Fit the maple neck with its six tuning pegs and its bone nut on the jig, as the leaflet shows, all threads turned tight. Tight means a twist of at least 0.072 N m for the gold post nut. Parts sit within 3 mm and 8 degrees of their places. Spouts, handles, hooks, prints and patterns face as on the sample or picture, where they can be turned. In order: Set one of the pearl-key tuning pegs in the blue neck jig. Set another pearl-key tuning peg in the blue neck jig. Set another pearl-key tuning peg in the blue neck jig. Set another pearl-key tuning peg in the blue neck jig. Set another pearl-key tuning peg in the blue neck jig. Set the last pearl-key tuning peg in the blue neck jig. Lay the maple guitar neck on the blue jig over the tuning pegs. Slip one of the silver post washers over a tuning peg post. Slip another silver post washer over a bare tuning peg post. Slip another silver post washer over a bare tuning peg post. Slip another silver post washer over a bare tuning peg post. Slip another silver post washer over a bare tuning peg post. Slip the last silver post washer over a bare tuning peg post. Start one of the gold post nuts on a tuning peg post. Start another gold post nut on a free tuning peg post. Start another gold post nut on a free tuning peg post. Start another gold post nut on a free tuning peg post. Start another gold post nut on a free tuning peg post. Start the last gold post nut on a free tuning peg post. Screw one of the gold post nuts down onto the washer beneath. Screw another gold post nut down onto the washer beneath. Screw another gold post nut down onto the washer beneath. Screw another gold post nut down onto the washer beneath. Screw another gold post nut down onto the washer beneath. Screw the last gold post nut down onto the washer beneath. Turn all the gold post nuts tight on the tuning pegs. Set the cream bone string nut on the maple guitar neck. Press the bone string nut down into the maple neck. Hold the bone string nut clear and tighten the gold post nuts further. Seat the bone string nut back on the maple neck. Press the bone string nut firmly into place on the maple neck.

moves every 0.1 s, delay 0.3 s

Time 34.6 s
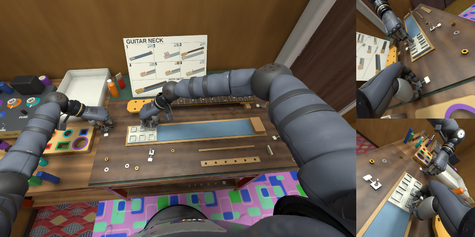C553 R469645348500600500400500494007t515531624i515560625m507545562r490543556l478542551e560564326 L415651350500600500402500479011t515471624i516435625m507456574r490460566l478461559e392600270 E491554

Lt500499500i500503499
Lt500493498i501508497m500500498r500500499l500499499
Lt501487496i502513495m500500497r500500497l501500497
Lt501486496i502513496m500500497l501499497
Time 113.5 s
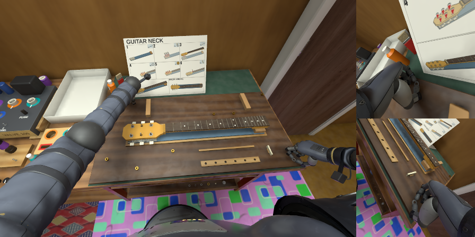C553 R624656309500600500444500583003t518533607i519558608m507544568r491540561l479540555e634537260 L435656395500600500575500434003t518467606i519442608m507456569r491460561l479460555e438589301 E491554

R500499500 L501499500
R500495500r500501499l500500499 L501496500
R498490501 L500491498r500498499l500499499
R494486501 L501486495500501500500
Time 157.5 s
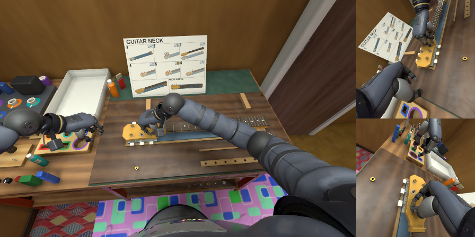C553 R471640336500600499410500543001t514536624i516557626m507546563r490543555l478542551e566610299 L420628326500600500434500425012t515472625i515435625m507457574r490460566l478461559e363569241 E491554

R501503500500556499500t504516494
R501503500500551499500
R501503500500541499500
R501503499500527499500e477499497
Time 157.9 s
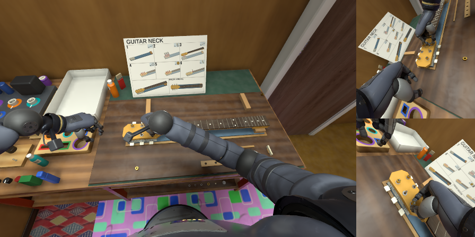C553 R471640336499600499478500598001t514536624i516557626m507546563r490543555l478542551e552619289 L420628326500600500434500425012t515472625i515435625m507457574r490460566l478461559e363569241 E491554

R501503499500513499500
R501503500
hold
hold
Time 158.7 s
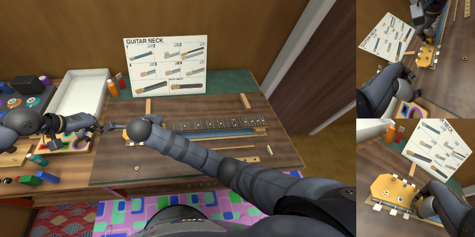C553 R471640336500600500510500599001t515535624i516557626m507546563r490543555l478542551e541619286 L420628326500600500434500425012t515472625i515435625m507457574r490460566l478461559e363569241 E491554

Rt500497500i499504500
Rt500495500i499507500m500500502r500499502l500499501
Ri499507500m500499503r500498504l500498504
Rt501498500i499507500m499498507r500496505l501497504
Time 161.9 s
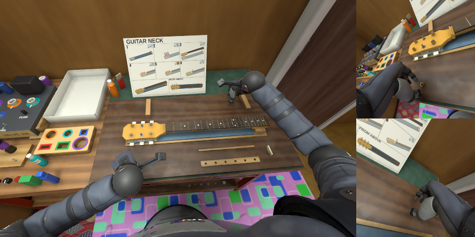C553 R572633380500600499510501599012t515528624i515566626m506543574r490540566l479539559e605599285 L458645300500600500554500416012t515472625i515435625m507457574r490460566l478461559e400618246 E491554

R555501526
R556501526
R555502525
R551506523
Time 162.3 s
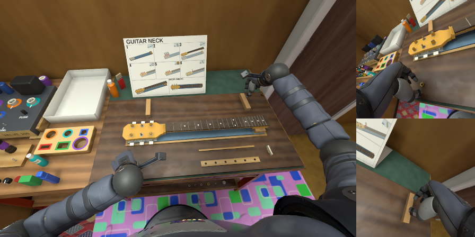C553 R593633390500600499510501599012t515528624i515566626m506543574r490540566l479539559e609593288 L458645300500600500554500416012t515472625i515435625m507457574r490460566l478461559e400618246 E491554

R545513521
R536522517
R524527512
R511524506
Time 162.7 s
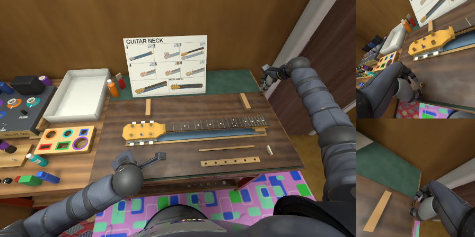C553 R616635400499600499510501599012t515528624i515566626m506543574r490540566l479539559e605587297 L458645300500600500554500416012t515472625i515435625m507457574r490460566l478461559e400618246 E491554

R503517502
R500509500
hold
hold
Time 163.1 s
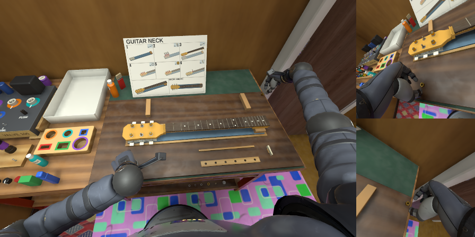C553 R623645403500600500510500599012t515528624i515566626m506543574r490540566l479539559e599585303 L458645300500600500554500416012t515472625i515435625m507457574r490460566l478461559e400618246 E491554

hold
hold
R499503501500499500500 L500504502
R498506502500497500500 L500507503500501500500
R498511503500494500500 L500511503
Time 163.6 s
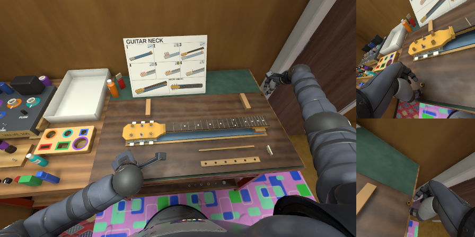C553 R622645403500600500510500599012t515528624i515566626m506543574r490540566l479539559e599585303 L458645300500600500554500416012t515472625i515435625m507457574r490460566l478461559e400618246 E491554

R498514503500493500500 L500514503500501500500
R498513502 L500513503
R499510501500498500500t500504500i501495500 L500510501t500495500i500503500
R499507500t500505500i501494500 L500506499t500494500i500504500
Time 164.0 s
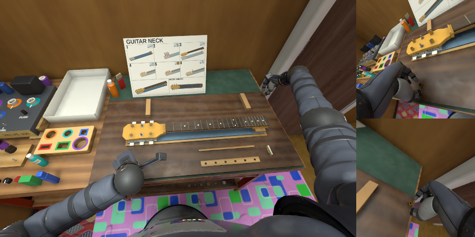C553 R622649404500600500502500600012t515528624i515566626m506543574r490540566l479539559e595582308 L458649301500600500553500415012t515472625i515435625m507457574r490460566l478461559e400618245 E491554

Rt500505500i501494500 Lt500494500i500504500
Rt500505500i500494500 L500502500t500495500i501505500
Rt500504500i500494500 Lt500494499i501505500
Rt500501500i500496500 Lt500494499i501505500
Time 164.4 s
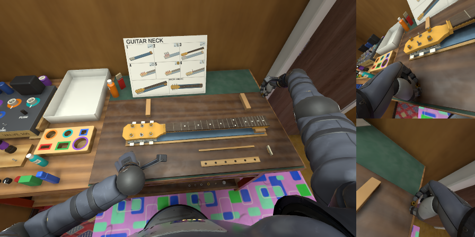C553 R621651404500600500501500600005t515532624i516561626m506543574r490540566l479539559e592579312 L458651302500600500553500415005t515467625i515438625m507457574r490460566l478461559e400618244 E491554

Rt500504499i501494498 Lt500496499i500502499
Rt501509497i502491496m500500497r500500497l500500498 Lt501493498i501506498m500500499r500500498l501499499
Rt501513495i502489495 Lt501488496i501510496m500500497r500500497l501499497
Rt501512496m500500497r500500497l501500497 Lr500500497
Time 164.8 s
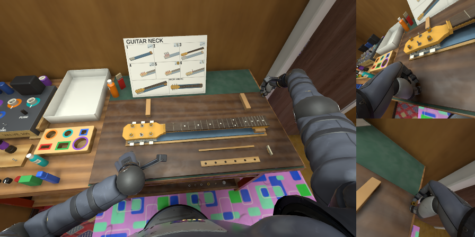C553 R621651404500600500501500600002t515533625i516557626m506543574r490540566l479539559e592579312 L458651302500600500553500415001t515465625i516441626m507457574r490460566l478461559e400618244 E491554

Rt501512496i502488496m500500497r500500497 Lt501488496i501511496m500500497r500500497l501500497
R500500500m500500497r500500497l501500498 L500500500i502511496m500500497r500500497
R501496500m500500497r500500497l500500498 L500497500m500500497r500500497l500500498
R499492499501499500500 L500491501m500500497r500500497l500500498
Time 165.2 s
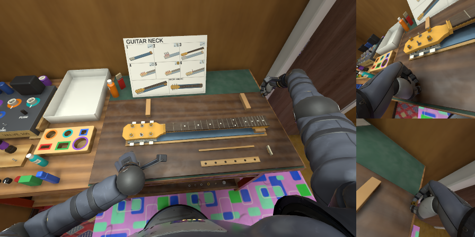C553 R621651404500600500501500600001t515535624i516557625m507544570r490540562l479539556e592579312 L458651302500600500553500415000t515464624i516442625m507457571r490460563l479460556e400618244 E491554

R493487495501495500500m500500497r500501497l500500498 L500484506e502498513
R486484490500490500500 L501478512500499500500m500500497r500499497l500499498e505498520
R481481486500487500500t502512497m500500497l500501498 L500476519500497500500
R478480484500485500500 L501475524500497500500m500500497l500499498e521507515
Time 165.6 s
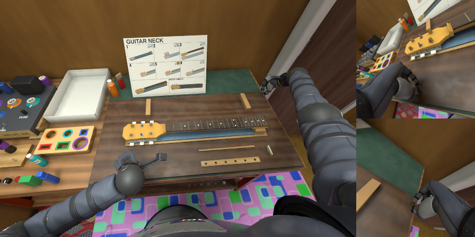C553 R620648403500600500498500600001t515535624i517557626m507544567r490540559l479540554e597584306 L458647303500600500553500415000t515464624i516442625m507456567r490460559l479460554e400618246 E491554

R475479482500482501500m500501498r499501499 L502476527500497500500e548524496
R467474477500476501500e519500482 L501480536500495500500m500499498r499499499l500499499e561526498
R459471471499471501500m500501499r500501499l500501499e519498482 L499485546500493501500e553512518
R454474467499467500500 L500491555500493501500e535498534
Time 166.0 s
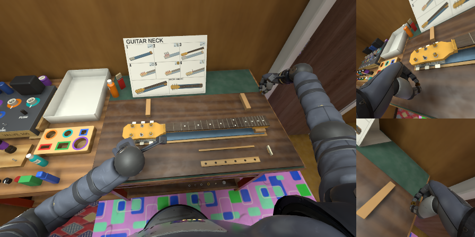C553 R611639396500600500476500597001t515535624i517557626m507544564r490541557l479540552e605589296 L459636312501600500556500417000t515464624i516442625m507456564r490459557l479459552e411622251 E491554

R450482466499465501500 L500498556500493501500r500498499
R447490465499463501500t502512496r499501499 L499502550501493500500
R446496463500462501500 L500504541501494500500
R447498462500462501500 L500506527
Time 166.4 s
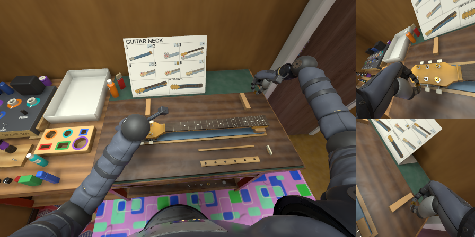C553 R592628383501600500436501576001t515535624i517557626m507545563r490542556l478541551e611589289 L459632334500600499564499424000t515464624i516442625m507455563r490458556l478458551e428623262 E491554

R447500462499462501500 L500507515
R446500463499462501500 L499505506501499500500
R446500464500462501500 L499502502501499500500
R446501464500462501500
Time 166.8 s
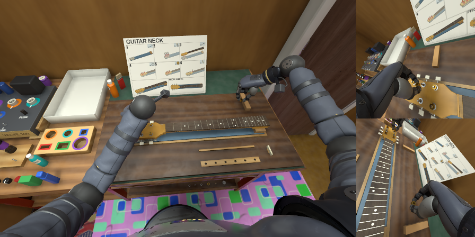C553 R569627368501600500405501531001t515535624i517557626m507545563r489542556l478542551e609592288 L459634346500600499568499427000t515464624i516442625m507455563r490457556l478458551e433620270 E491554

R446501464499463501500
R448500465499464501500
R451500466499466501500
R459500471500471500500
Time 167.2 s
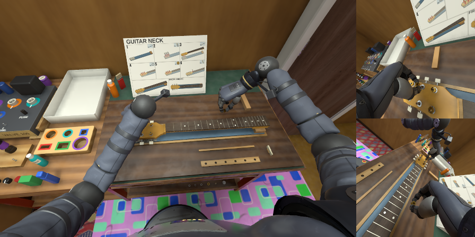C553 R546627352501600500403501476001t515535624i517557626m507545563r489542556l478542551e602595293 L459634347500600500569500428000t515464624i516442625m507455563r490457556l478458551e433620270 E491554

R467500478500477500500e482499514
R478501485500485500500e490495512
R487501491499491501500e495495508
R495501496499496501500e498497504
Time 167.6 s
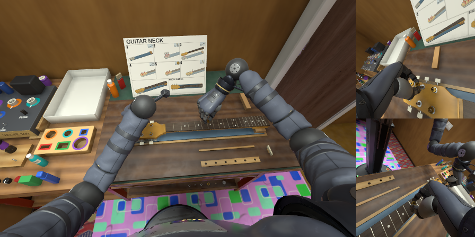C553 R528627340501600500422501437001t515535624i517557626m507545563r489542556l478542551e593597300 L459634347500600500569500428000t515464624i516442625m507455563r490457556l478458551e433620270 E491554

R499501499
R500501500500500500500
Rt503512496r500501500
L500502500t503486496i502513496
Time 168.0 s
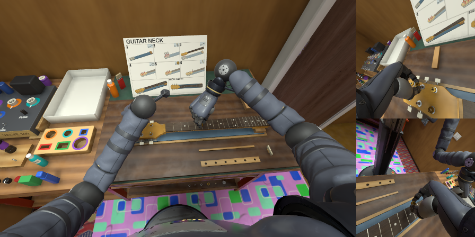C553 R524627337500600500428500431001t515535624i517557626m507545563r489542556l478542551e591595302 L459634347500600500569500428000t515464624i516442625m507455563r490457556l478458551e433620270 E491554

L500504500t503485495i503515495
L500507499
L500508499t502485495i502516494
L500508500
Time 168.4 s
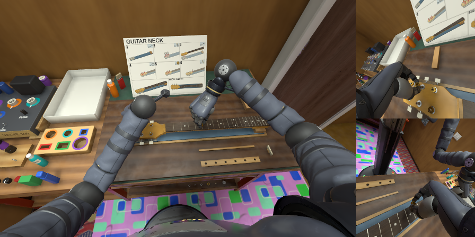C553 R524627337500600500428500431001t516535624i517557626m507545563r490543556l478542551e591595302 L459634347500600500569500428000t516463624i517441626m507455563r490457556l478458551e433620269 E491554

L500509500
L500510499
L500509499
L500506500501502500500
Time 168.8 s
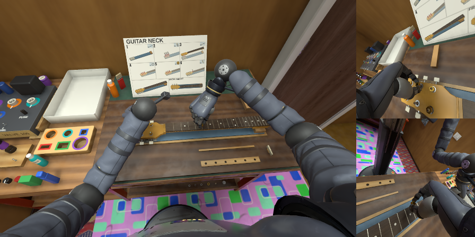C553 R524627338500600500428500431001t517535624i517557626m507545563r490543556l478542551e591595302 L459638347500600500569500428000t516464624i516442625m507455563r490457556l478458551e433621268 E491554

L500503500500510500500e487499497
L500502500500521500500
L500503500500535500500
L500503500500545499500
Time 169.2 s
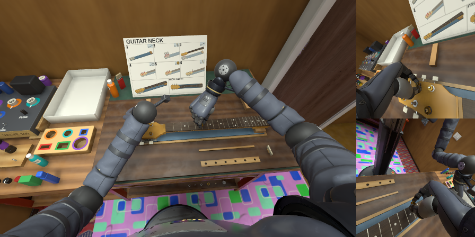C553 R524627338500600500428500431001t517535624i517557626m507545563r490543556l478542551e591596302 L459640347500600500565500424000t516464624i516442625m507455563r490457556l478458551e431621267 E491554

L500503500499550499500
L500503500499551500500e452482496
L500503500500551500500
Rt500511497 L500503500500551499500t500484494
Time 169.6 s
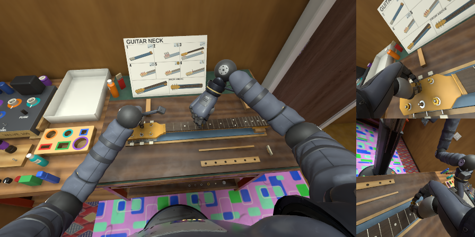C553 R525627338500600500428500431001t517535624i516557626m507545563r490543556l478542551e591596302 L459640347500600500510500400000t517464625i516442625m507455563r490457556l478458551e415619263 E491554

L500503500499551499500
L500503500499551499500
L500503500499551499500
Rt502512496 L500503500499551499500e505484527
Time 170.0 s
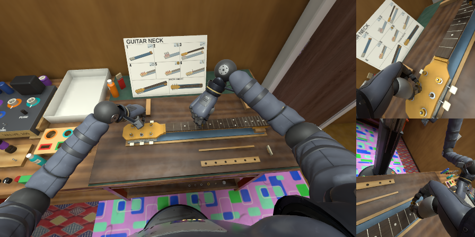C553 R525627338500600500428500431001t516535624i517557626m507545563r490543556l478542551e591596302 L459640347499600500440499420000t516464624i516442625m507455563r490457556l478458551e399609266 E491554

L500503500499552499500
L500503500500550499500
L501503500500541499500
L500503500499530500500
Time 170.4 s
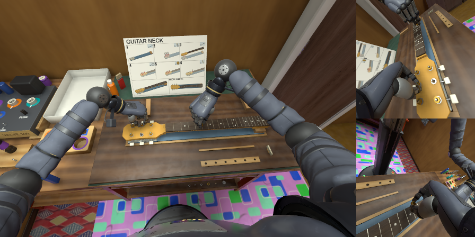C553 R524627338500600500428500431001t516535624i517557626m507545563r490543556l478542551e591596302 L459640347500600500402500483000t516464624i516442625m507455563r490457556l478458551e399601277 E491554

L500503500499517500500t499485495
hold
hold
Lt499488496i502512496
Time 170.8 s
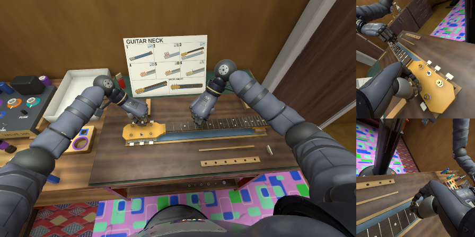C553 R524627338500600500428500431001t516535624i517557626m507545563r490543556l478542551e591596302 L459640347501600500404501527000t517464624i516442625m507455563r490457556l478458551e405596286 E491554

L500503500500500501500t500496499i501504499
Lt500501500i500499500
Lt501502500i500498500
Lt500503500i499497500
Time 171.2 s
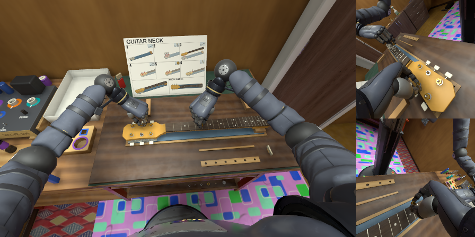C553 R524627338500600500428500431001t516535624i517557626m507545563r490543556l478542551e591596302 L459640347500600500404500528001t516464625i516442625m507455563r490457556l478458551e406596287 E491554

Lt500504500i499495500
Lt499506500i499494500m500500502r500502504l501502502
Lt498506500i499494500m500501507r500501504l501502505
L500502500t498506500i499495500m500501505r500502507l500501504
Lt498505500i499496500r500500504l500501502
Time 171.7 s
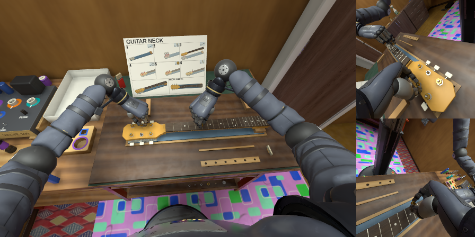C553 R524627338500600500428500431001t516535624i517557626m507545563r490543556l478542551e591596302 L459640347500600500404500528005t517467624i515439625m507455563r490457556l478458551e406596287 E491554

R499501500 Lt499502500i500499500m499500506r500501505l500501505
R494502500 Lt500494499i501503499m499500505l501501504
R486503499 L500501500t501488498i502510498m500500501r500500499l501499500
R473504498 L500496500t501483496i502514496m500500497l501499497
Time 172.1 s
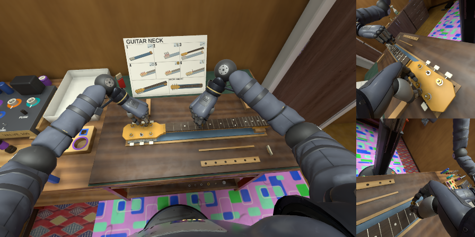C553 R524627338500600500428500431001t516535624i517557626m507545563r490543556l478542551e591596302 L459640347500600500404500528012t515472624i515434625m507456569r490459563l478461556e406596286 E491554

R461505497 L498489499r500500497
R450506496 L492481494t501493498i501505499m500500497r500500497l500500498
R442507496 L484477487t500501500i499498501
R439507496 L472476476t500509502i499493502m500500502r500500502l500500501
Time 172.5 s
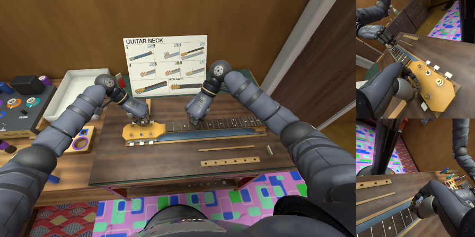C553 R516628337500600500428500431001t516535624i517557626m507545563r490543556l478542551e583597305 L459639347500600500404500528000t515464623i516441623m506457570r490459563l479460556e405595286 E491554

R438507495 L461478467t499511502i498492502m500500502r500500504l500501502
R438507495 L454484462t499509502i499494502m500500502r500500504l500501503
R440507495 L451491460t499506501i499496501m500500502l500500502
R447507496 L450496458t500503501m500500502r500500502
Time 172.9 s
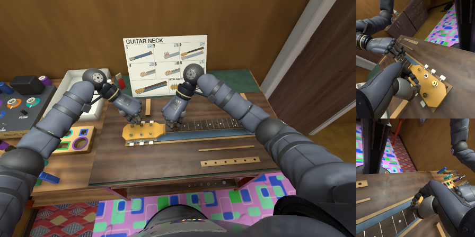C553 R492631336501600499428500431001t516535624i517557626m507545563r490543556l478542551e564599310 L450629340500600500404500528000t516464622i516441623m506457570r490459562l479460556e393593278 E491554

R456506497 L451499459m500500502l500500502
R470504498 L456501463i500499500m500500502e470482456
R482503499 L462501468
R492502500 L473501478
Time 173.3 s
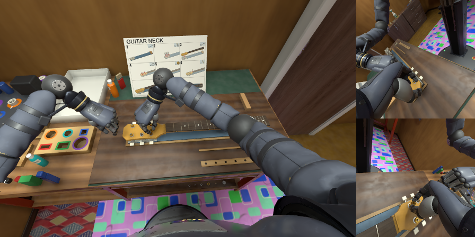C553 R465634335501600499428500431001t516535624i517557626m507545563r490543556l478542551e544597312 L427624321500600501404500528010t515471624i515436625m507457573r490460566l478461559e377590259 E491554

R498501500 L484501487
L493502494
hold
hold
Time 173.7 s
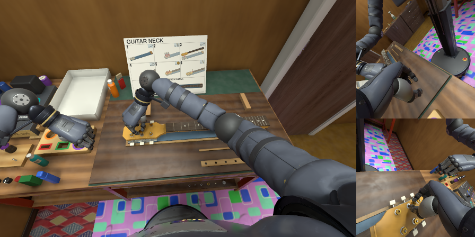C553 R460634334500600500428500431001t516535624i517557626m507545563r490543556l478542551e540596312 L414625311500600500404500528011t515471624i515435625m507457574r490460566l478461560e370583247 E491554

hold
R500504501t502515495i502485495
R500506502t502516494i502484494
R500508501
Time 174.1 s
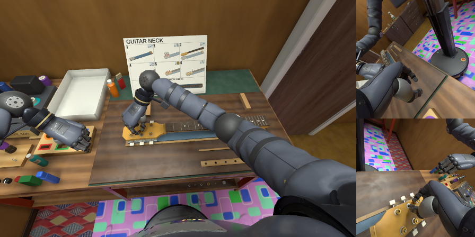C553 R460634334500600500428500431001t516535624i517557626m507545563r490543556l478542551e540596311 L413625310500600500404500528011t515471624i515435625m507457574r490460566l478461560e369583247 E491554

R500508500
R501510500
R502510500
R501509500
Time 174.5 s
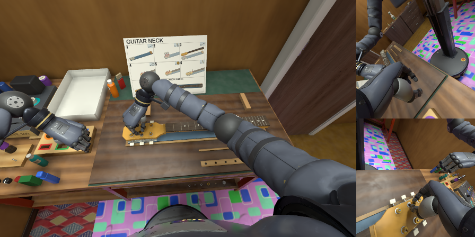C553 R460637335500600500428500431001t516536624i516557626m507545563r490543556l478542551e539596311 L413625310500600500404500528011t515471624i515435625m507457574r490460566l478461560e369583247 E491554

R501506500500502500500
R501504500500511500500
R501503500500523500500
R501503500500538500500
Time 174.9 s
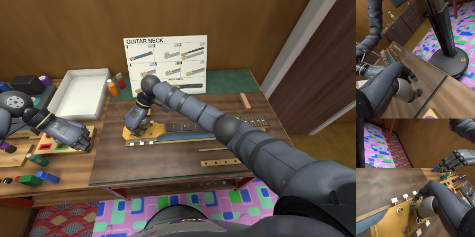C553 R460640335500600500427500432001t516535624i516557626m507545563r490543556l478542551e540597310 L413625310500600500404500528011t515471624i515435625m507457574r490460566l478461560e369583247 E491554

R501503501500550500500
R501503501500555500500
R501503501500555500500
R501503501500556500500
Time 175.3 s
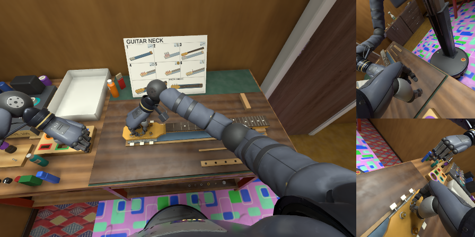C553 R460640335500600499401500486001t515535624i516557626m507545563r490543556l478542551e549606305 L413625311500600500404500528011t515471624i515435625m507457574r490460566l478461560e369583247 E491554

R501503501501556500500
R501503501501556499500
R501503500500556499500
R501503500500556499500e469503489
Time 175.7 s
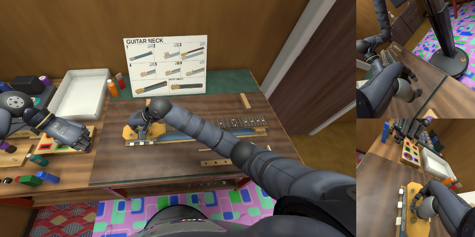C553 R460640335499600500415500553001t515535624i516557626m507545563r490543556l478542551e552615294 L413625310500600500404500528011t515471624i515435625m507457574r490460566l478461560e369583247 E491554

R501503500500555499500e473489510
R501503501501545499500e477484517
R501503500500533499500e481486513
R501502500500518499500
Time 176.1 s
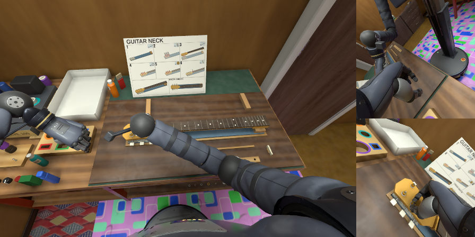C553 R460640335499600499480500598001t515535624i516557626m507545563r490543556l478542551e540617289 L413625311500600500404500528011t515471624i515435625m507457574r490460566l478461560e369583247 E491554

hold
hold
Rt502512496i502488496
Rt500504499i500496499e502497505
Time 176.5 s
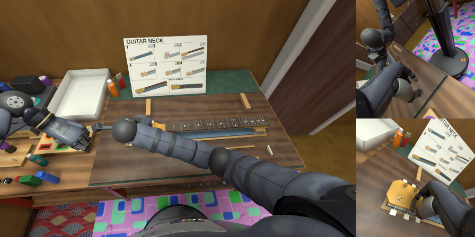C553 R461640335500600500510500599001t515535624i516556625m507545563r490543556l478542551e535614292 L413625310500600500404500528011t515471624i515435625m507457574r490460566l478461560e369583247 E491554

Rt500499500i500501500
Rt500498500i500502500
Rt500497500i500504500
Rt500496500i499505500
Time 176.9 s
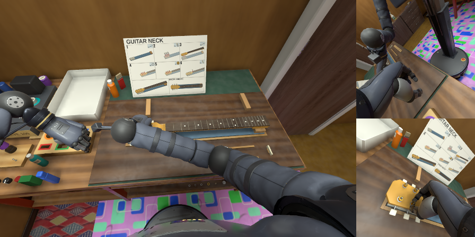C553 R460640335500600500510500599003t515533624i516557626m507545563r490543556l478542551e535613293 L413625310500600500404500528011t515471624i515435625m507457574r490460566l478461560e369583247 E491554

Rt500496500i499508500m500498503r500498503l500499501
Rt500499500i498508500m500499503r500497504l501498505
Ri499507500m500499507r500498507l500499504
Ri499505500l500499503
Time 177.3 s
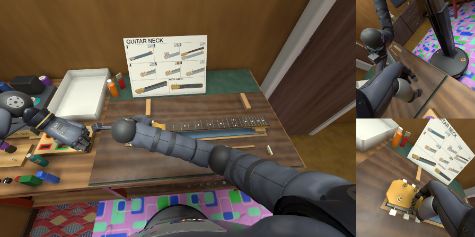C553 R461640335500600500510500599008t515529624i516560625m507545564r490542557l478541551e535613294 L413625310500600500404500528011t515471624i515435625m507457574r490460566l478461560e369583247 E491554

Rr500499503l500500502e501498503 L501501501t500499500i500501500
Ri499502501m500500502r500500502 L503501502500496500500t500495499i500502500r500500499l501500499
R500500501m500500502r500500502l501500502e502495507 L505502504500491500500t500499500i500501500r500501500l501500500
R500495501i500501501e502493510 L510504506500483500500t500495499i500503499r500500499l500500499
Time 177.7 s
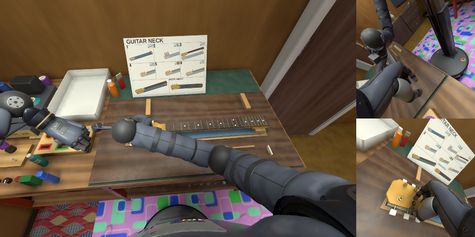C553 R461640335500600500510500599011t515529624i515566625m507543570r490540563l478540556e535613294 L413625311500600500404500528011t515471624i515435625m507457574r490460566l478461560e369583247 E491554

R502491501i500499500m499500502r500500502l500500502e503492511 L515505510500475500500t500502500i500500501r499500500l500499500
R508488501501497501500i500497500m499500502r500500501l500500502e512491514 L519506513500467500500
R518488502501493501500t500499500i500498500m500500502e526491517 L523507515501460500500t500503501l500500501
R532490504502487501500e545494516 L525508516501457500500
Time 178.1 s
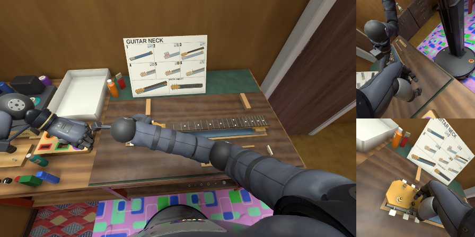C553 R461638335500600500510500599011t515529624i515568626m507543572r490540566l478539558e536610297 L418626313500600500400500504006t515468624i515437625m507457574r490460566l479461559e369583244 E491554

R545493505503482501500e562497510 L526507517500457500500r501500500
R556494507504478502500e579494504 L527507517500457500500
R562495508504475502500e590487496 L527508517501456501500
R565496509504474503500e595477488 L526508517501456501500e524536511
